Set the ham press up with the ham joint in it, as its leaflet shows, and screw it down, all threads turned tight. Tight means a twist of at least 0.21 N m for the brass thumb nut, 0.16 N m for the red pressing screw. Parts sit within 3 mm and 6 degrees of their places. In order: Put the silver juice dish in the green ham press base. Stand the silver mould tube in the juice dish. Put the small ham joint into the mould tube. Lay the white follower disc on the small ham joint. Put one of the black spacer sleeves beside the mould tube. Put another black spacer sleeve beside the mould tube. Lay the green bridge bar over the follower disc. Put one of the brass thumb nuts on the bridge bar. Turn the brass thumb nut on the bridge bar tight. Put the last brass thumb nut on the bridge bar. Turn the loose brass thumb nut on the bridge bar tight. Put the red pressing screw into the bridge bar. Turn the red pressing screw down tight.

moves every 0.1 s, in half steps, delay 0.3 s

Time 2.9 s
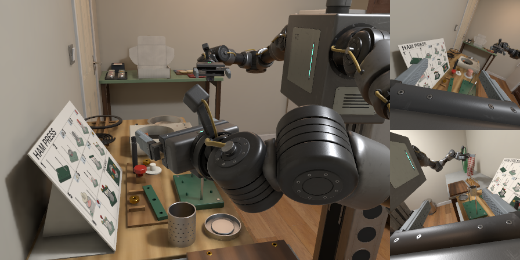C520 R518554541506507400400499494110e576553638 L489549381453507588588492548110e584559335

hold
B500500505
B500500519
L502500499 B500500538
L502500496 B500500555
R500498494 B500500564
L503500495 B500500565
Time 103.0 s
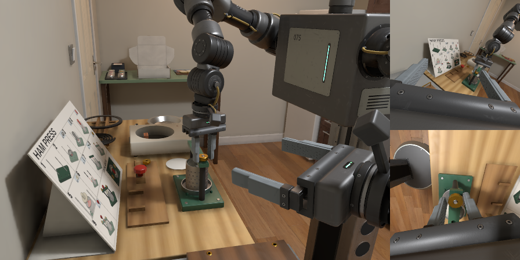C520 R507597449500600500418500443037e500488498 L523549351430507571571492570110e627559333

hold
hold
hold
R500500500500500500484
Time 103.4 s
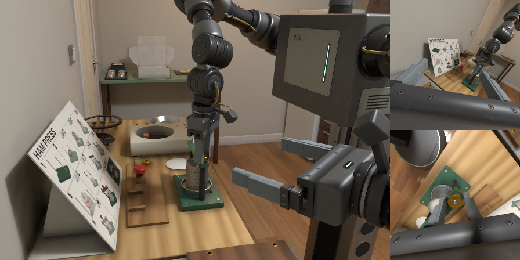C520 R507597449500600500457500410037e500488498 L523549351430507571571492570110e627559333

hold
hold
hold
hold
hold
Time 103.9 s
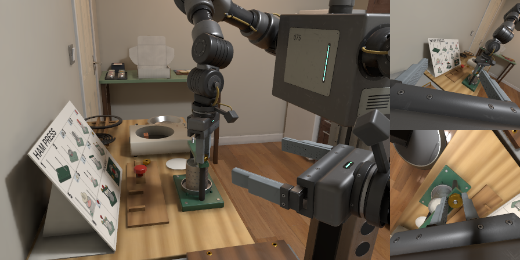C520 R507597449500600500458500409029e500488497 L523549351430507571571492570110e627559333

R501500502500524500500
R501500502500566500500
R501500502500602500500
R501500502500616500500
R501500502500620500500
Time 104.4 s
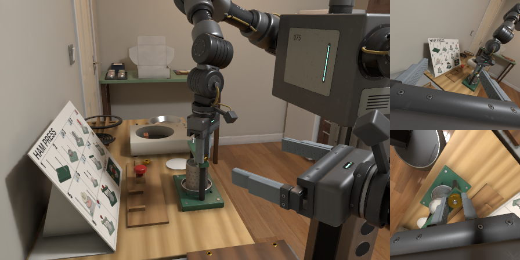C520 R507597449500600500450500414029e500488498 L523549351430507571571491570110e627559333

R501500502500620500500
R501500502500618500500
R501500502499620498500
R503500503499618498500e489522509
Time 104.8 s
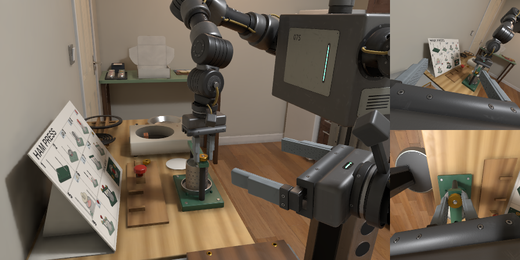C520 R507597449500600500402500481029e496494500 L523549351430507571571491570110e627559333

R503500503499620498500
R503500503500618500500
R504500502500618500500
R504500502499620498500
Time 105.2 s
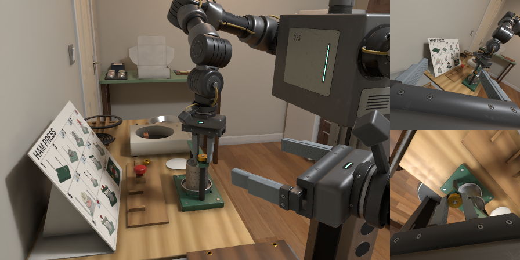C520 R507597449500600500417500556029e494498502 L523549351430507571571491570110e627559333

R504500502499620498500e494522502
R504500502499618498500e498502501
R504500502499618498500
R504500502499618498500e500502500
